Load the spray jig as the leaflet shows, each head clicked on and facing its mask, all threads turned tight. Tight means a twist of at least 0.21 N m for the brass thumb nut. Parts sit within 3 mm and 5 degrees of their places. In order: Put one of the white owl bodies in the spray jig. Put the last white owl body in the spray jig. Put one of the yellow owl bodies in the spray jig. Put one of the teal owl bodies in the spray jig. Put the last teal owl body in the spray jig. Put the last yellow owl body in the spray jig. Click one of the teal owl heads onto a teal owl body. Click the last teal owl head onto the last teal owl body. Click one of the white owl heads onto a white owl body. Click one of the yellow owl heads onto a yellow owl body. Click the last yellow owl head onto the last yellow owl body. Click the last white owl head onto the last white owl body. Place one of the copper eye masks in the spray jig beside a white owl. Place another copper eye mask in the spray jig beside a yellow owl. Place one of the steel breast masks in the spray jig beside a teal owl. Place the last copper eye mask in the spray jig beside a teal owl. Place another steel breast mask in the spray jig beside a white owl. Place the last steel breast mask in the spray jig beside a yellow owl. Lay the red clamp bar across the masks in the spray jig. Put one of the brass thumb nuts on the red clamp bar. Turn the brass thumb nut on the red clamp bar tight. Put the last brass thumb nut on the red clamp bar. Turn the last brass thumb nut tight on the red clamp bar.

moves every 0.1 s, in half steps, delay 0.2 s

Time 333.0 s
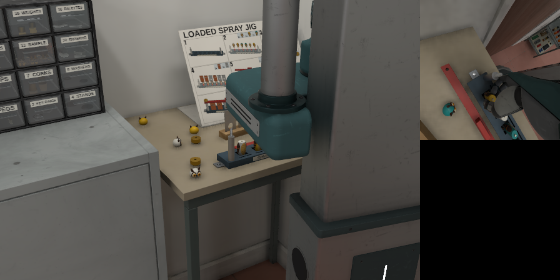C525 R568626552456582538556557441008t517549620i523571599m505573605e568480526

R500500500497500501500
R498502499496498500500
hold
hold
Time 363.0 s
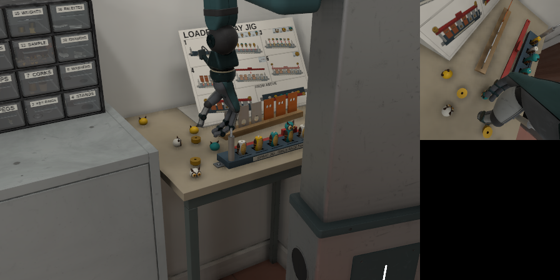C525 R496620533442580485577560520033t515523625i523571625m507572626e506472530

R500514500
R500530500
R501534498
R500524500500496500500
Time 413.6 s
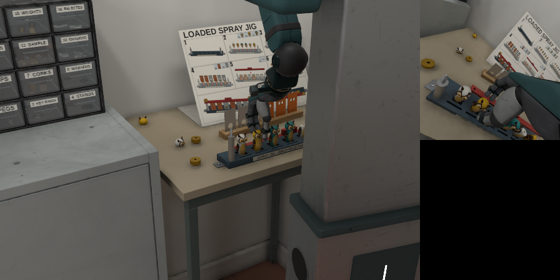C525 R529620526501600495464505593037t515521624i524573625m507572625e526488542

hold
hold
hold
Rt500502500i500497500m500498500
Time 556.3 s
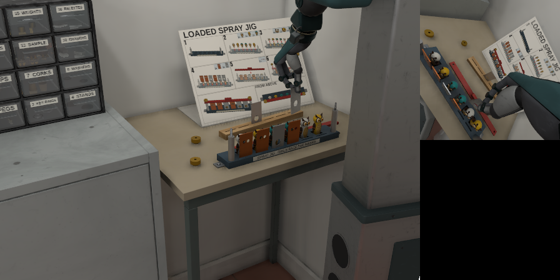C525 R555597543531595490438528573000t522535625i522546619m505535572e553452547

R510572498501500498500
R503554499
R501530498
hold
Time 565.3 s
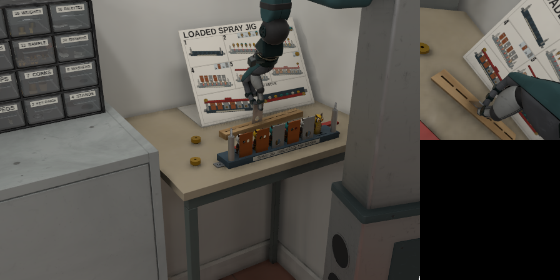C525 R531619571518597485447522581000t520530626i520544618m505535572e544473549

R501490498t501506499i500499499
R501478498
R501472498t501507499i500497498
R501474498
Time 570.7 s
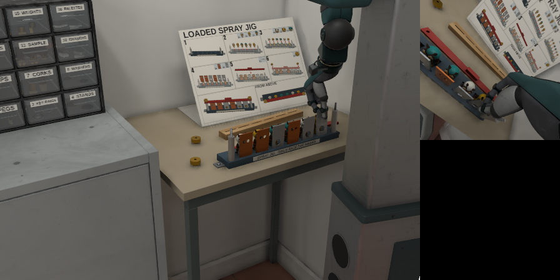C525 R573617548526595484460525588000t521534626i521547619m505535572e573474556

Rt504499500i499500500
Rt504499500
hold
Rt500499500
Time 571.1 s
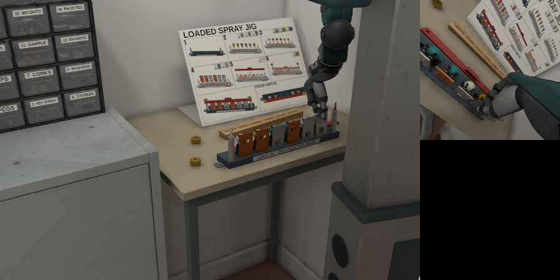C525 R573617548526595484460525588000t526532626i520547620m505535572e573474556

Rt498499500
hold
Rt498499500
Rt498499500
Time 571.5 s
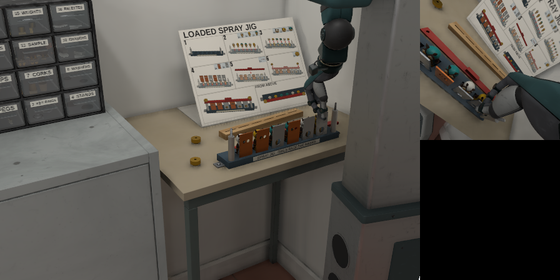C525 R573617548526595484460525588000t524530626i520547620m505535572e573474556

hold
Rt498498499
hold
Rt499497499
Rt499495500
Rt499494500
Rt499494500
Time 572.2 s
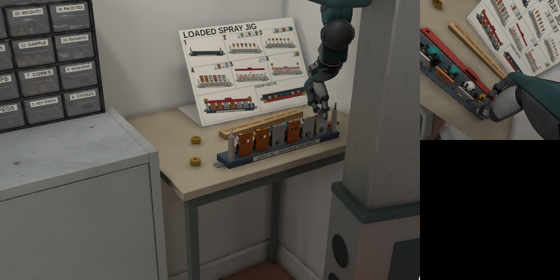C525 R573617548526595484460525588000t522528625i520547620m505535572e573474556

Rt499494500
hold
R502500496
R502500495
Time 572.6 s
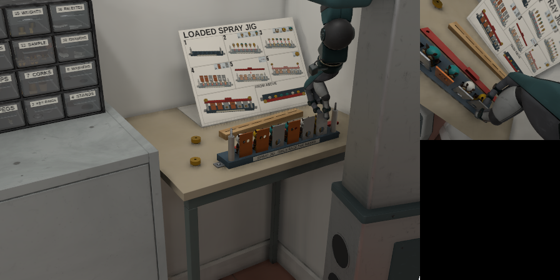C525 R573617548526595484460525588005t521521625i520547620m505535572e573474556

R502500495
R502500495
hold
hold
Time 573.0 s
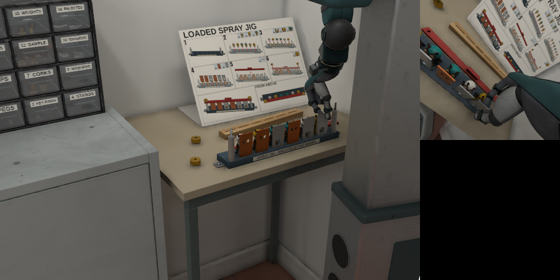C525 R574617547526595484460525588007t521519625i520547620m505535572e573474556

hold
R499484502498500499500t500501499
R496472505492498499500
R487474510470496498500
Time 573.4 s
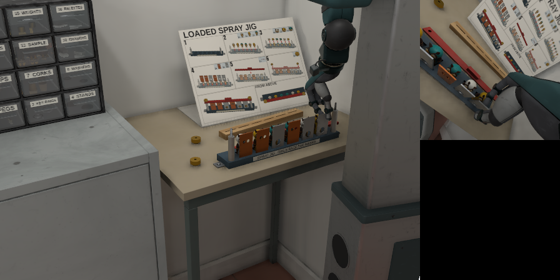C525 R574616547526595484460526588007t521520625i520547620m505535572e573473556

R479484513451496496500
R476490514445496495500
R479494513452496494500
R488496508469498495500
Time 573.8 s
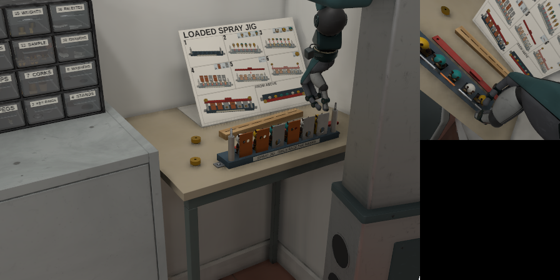C525 R571612548529587459459550576006t521520624i520547620m505535572e570464555

R495498502
hold
R500500500500500500500
hold
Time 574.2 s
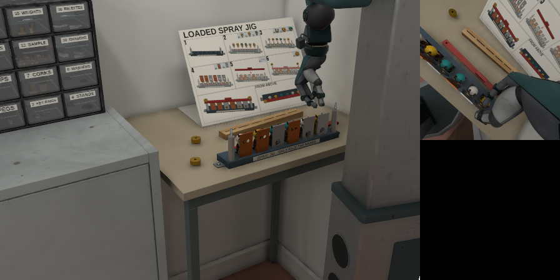C525 R569611549531580448459560569006t521520624i520547620m505535572e568464554

Rt513507500i501510504m500500506
Rt538528491i504547506m499513535
Rt547550475i505577492m499564555
Rt531564459i505579476m498609528
Rt497561456m500598499
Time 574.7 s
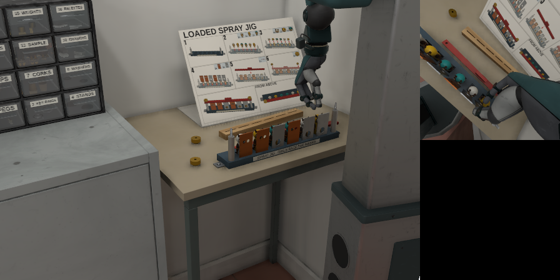C525 R569611549531580448459560569007t547534622i523575627m506539594e569464554

Rt489537471i501521484
Rt490517486i500507493m501518486
Rt496506494i499495503m500505496
Rt500501500i498472512m500485508
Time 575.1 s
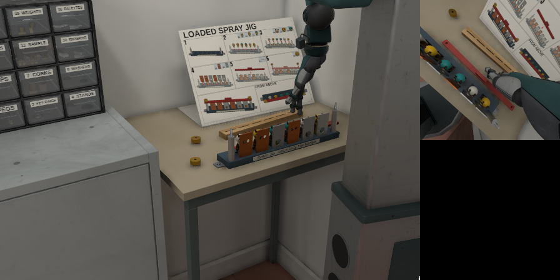C525 R569611549531580448459560569028t562598578i527639602m504643611e568464554

Rt503496503i497451509m500456513
Rt501495506i498453500m500445504
Rt503496504i499468492m500456495
Rt504497502
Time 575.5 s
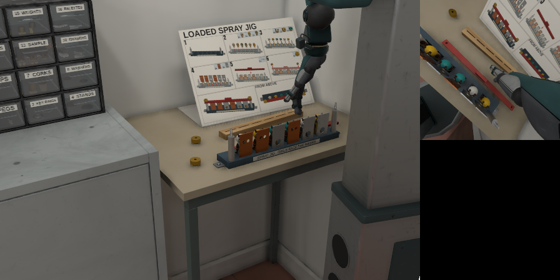C525 R569611549531580448459560569000t561601576i524602613m504618620e569464554

Rt503497501m500491496
hold
Ri499494496m500492494
Ri499494495
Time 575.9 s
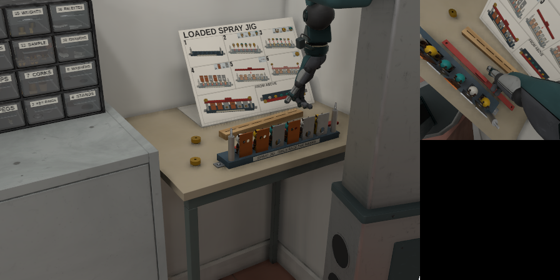C525 R569611549531580448459560569000t564597579i523581605m504585612e569464554

Rt499501500i500494496m500493496
Rt501500500i500497500m500497500
hold
Rt501500500
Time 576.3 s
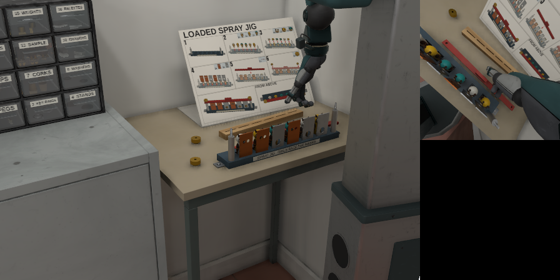C525 R569611549531580448459560569000t564596579i523574600m505577606e569464554

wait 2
Rt502494504
Rt501495503
Rt505492504
Rt521479505
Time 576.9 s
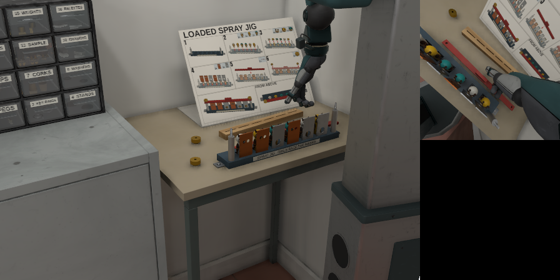C525 R569611549531580448459560569000t566592582i523573602m505576607e569464554

Rt521479505
Rt519477504
Rt509480506
Rt506481506
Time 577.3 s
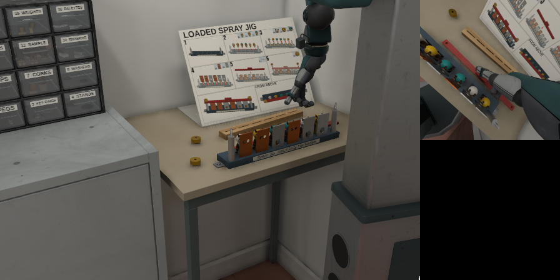C525 R569611549531580448459560569000t584574587i523573602m505576607e569464554

Rt504482506
Rt502482506
Rt501481506
Rt499481506
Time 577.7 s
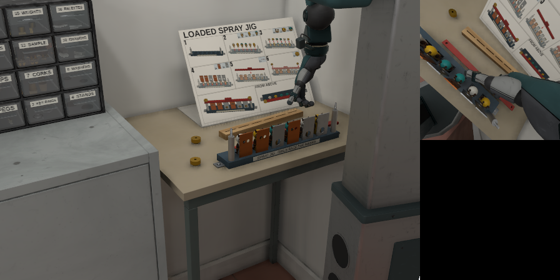C525 R569611549531580448459560569011t592549595i523573602m505576607e569464554

R498500499t498480505
R490502502500498500500t497479505
R481506503500496500500t497480503
R476508505500494500500t497480501
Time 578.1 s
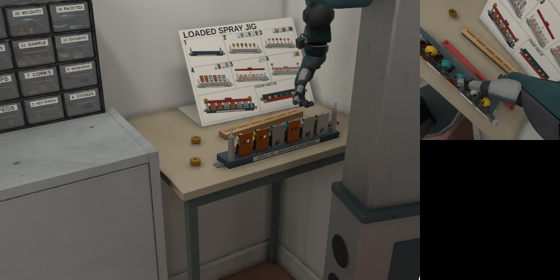C525 R568611549531580449459560568034t590525602i523573602m505576607e568464554

R473508506t494482502
R473508506500496500500t494482501
R473508506500496500500t494483500
R473510506500494500500t491487503
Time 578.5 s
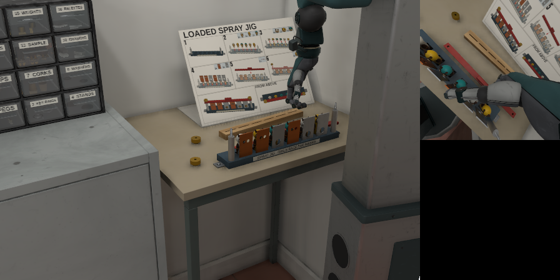C525 R563613550533580450456560567057t584502605i523573602m505576607e563466554

R476512505t489491505
R476514505500496500500t488495506
R479516504500496500500t488498506
R479516504t489498505
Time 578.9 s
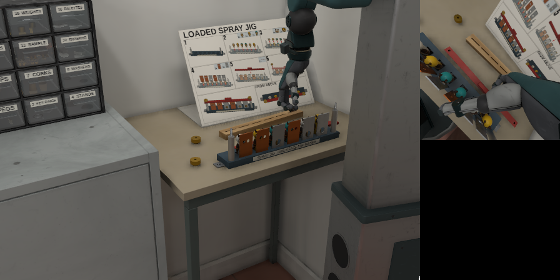C525 R558616551535580450454560565071t573488609i523573602m505576607e558468553

R483516503500498500500t488498505
R490510502500498500500t487499505
Rt487499505
Rt487500504
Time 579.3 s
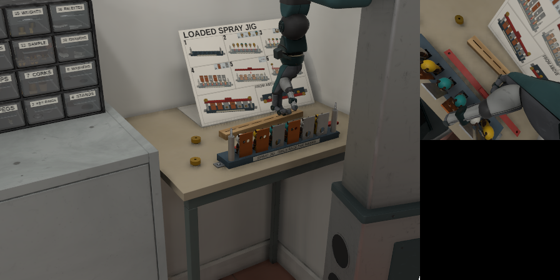C525 R555619552536580451453561564073t560486615i523573602m505576607e555471553

Rt487500503
Rt487500503
Rt485500503
Rt485500502
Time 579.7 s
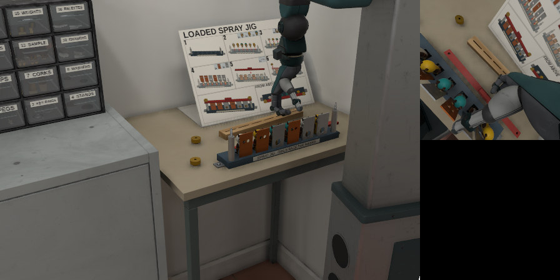C525 R554619552536580451453560564073t543487620i523573602m505576607e555471553

Rt487501502
Rt487501501
Rt488501500
hold
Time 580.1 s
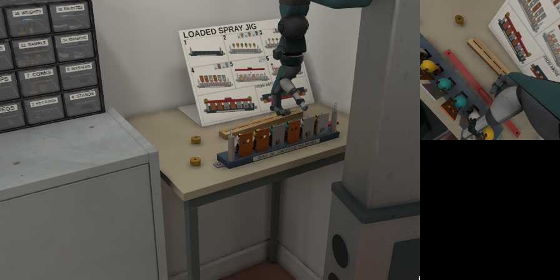C525 R554619552536580451453560564073t526487623i523573602m505576607e555471553

hold
Rt497512502
Rt497524503
Rt496525503
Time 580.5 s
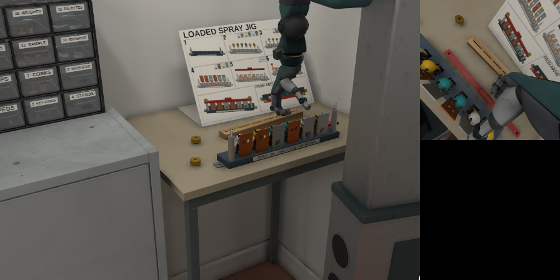C525 R554619552536580451453560564070t515490623i523573602m505576607e555471553

Rt498525501
Rt501524499
Rt503524498
Rt504523496
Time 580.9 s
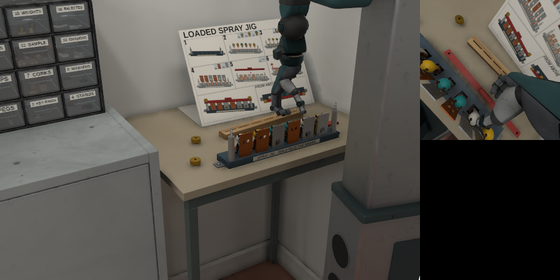C525 R554619552536580451453560564039t512521626i523573602m505576607e555471553

Rt504521495
Rt503516496
hold
hold
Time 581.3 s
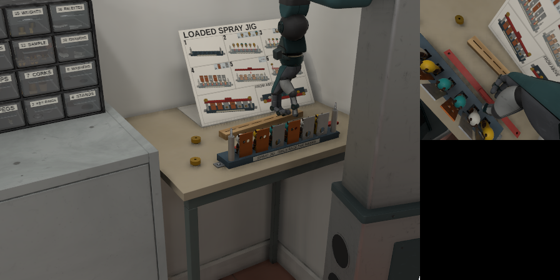C525 R554619552536580451453560564013t517547621i523573602m505576607e555471553

R500516500
R501532498
R501542498
R500542500502500501500
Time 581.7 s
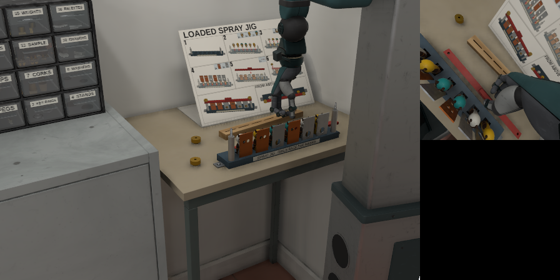C525 R554622552536580451453561564009t518551621i523573602m505576607e555475553

R500538500
R500528500
R500520500
R499514502t500501498
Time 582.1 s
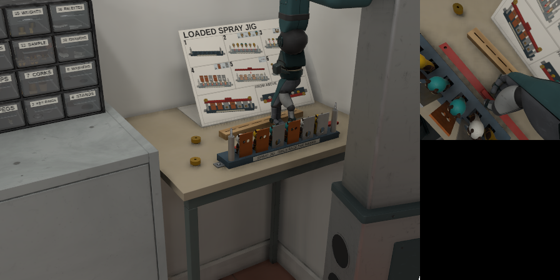C525 R554629551536580451453560564009t518550621i523573602m505576607e555482553

Rt499501498
Rt499500499
R501502498t499500499
Rt499502499
Rt503514492
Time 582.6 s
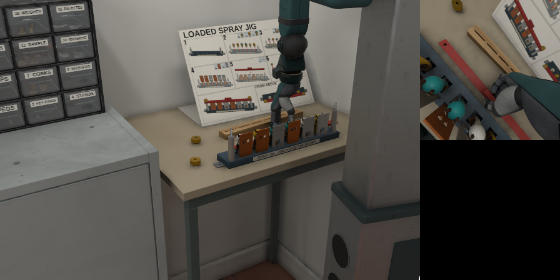C525 R554631552535580452453560565009t517550619i523573602m505575607e555484553

Rt505516490
Rt505516490
Rt505515489
Rt505515489
hold
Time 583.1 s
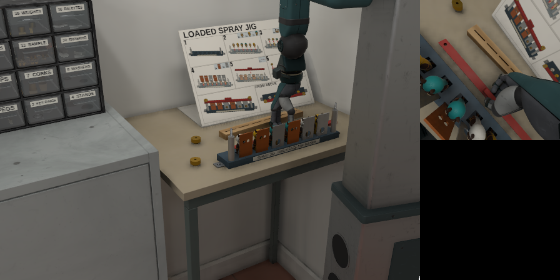C525 R554631552535580452453559565006t519554617i523575601m505576606e555484553

Rt504515490
Rt503514490
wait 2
R500488500
R501474498
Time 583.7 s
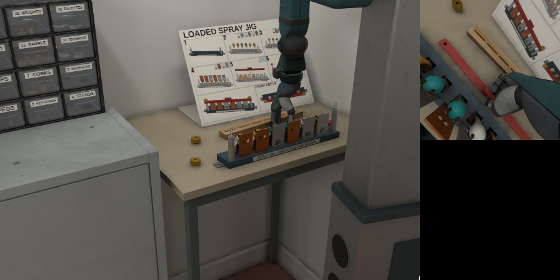C525 R554631552535580452453559565006t520554617i523575601m505576606e555484553

R501466498
R500466500t502512491
R500478500
hold
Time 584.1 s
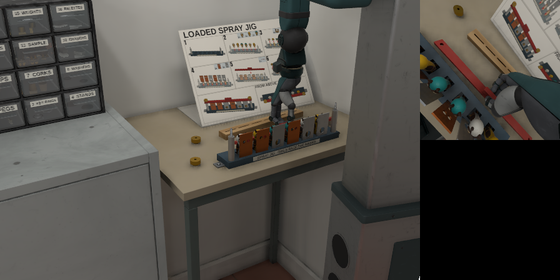C525 R554625552535580452453560565007t520556616i523577602m505578608e555478553

Rt502512492i500495499
hold
R500496500
R499488493504502502500
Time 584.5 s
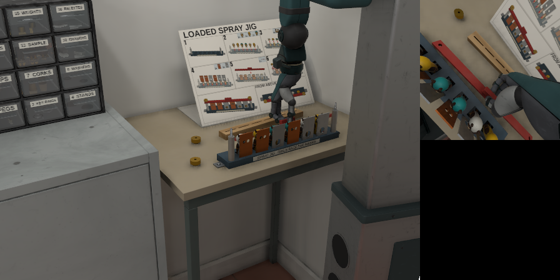C525 R554624551536580452453560565007t519556615i523577603m505578608e555477553

R498476486507504503500
R495464478511506505500
R496454474515508506500
R497458477515508506500
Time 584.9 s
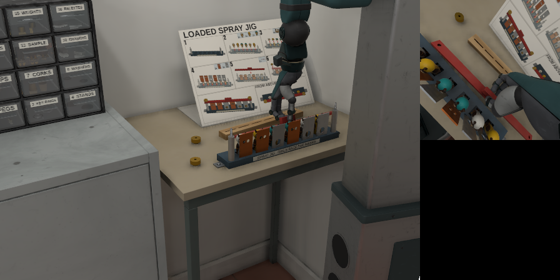C525 R554620549533583455453556569007t519556615i523577603m505579608e554472552

R497468483511506505500
R498484490
hold
hold
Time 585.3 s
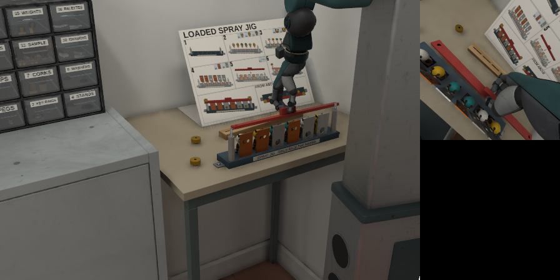C525 R553613546528587461455548575007t519556615i523577603m505579608e553465551

hold
R498486490
R496474481502500501500
R494460464507502503500
R491450450510502507500
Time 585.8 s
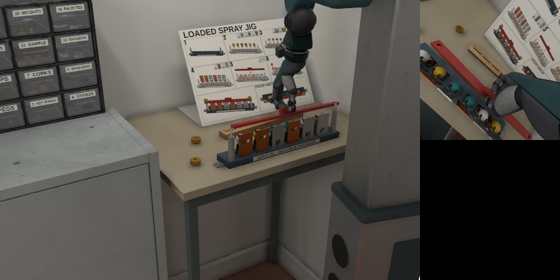C525 R553613545528587460455549575007t519556615i523577603m505579608e553464551

R491446441512502508500
R490452439512502508500
R491472441515500511500
R492494448517500512500
